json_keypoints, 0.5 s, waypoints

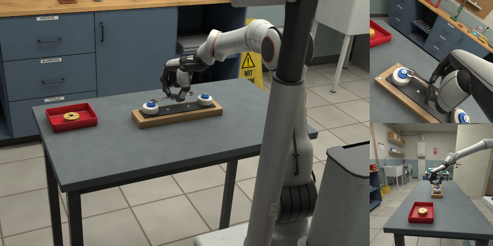R 707 49 68, 6 16 -99, 97 22 10, 0, tips 24 52 154, 26 80 157, 10 64 89, -14 61 80, -32 59 72. Camera -655 621 791, 79 -37 -49, -39 -92 6
{"arm": {"points": [699.5, 29.7, 186.5, 697.1, 46.5, 67.3, 716.6, 50.9, 69.2], "thumb": [23.6, 51.7, 154.2], "index": [25.9, 79.5, 157.3], "middle": [9.5, 63.9, 89.4], "ring": [-14.2, 61.1, 79.7], "little": [-31.5, 59.4, 72.3]}}

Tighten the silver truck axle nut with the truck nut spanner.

{"arm": {"points": [694.7, 37.5, 186.7, 693.5, 53.8, 67.4, 712.9, 58.1, 69.5], "thumb": [24.5, 54.1, 153.1], "index": [26.9, 74.3, 154.6], "middle": [9.5, 64.1, 90.0], "ring": [-14.6, 60.7, 79.8], "little": [-30.4, 59.2, 73.5]}}
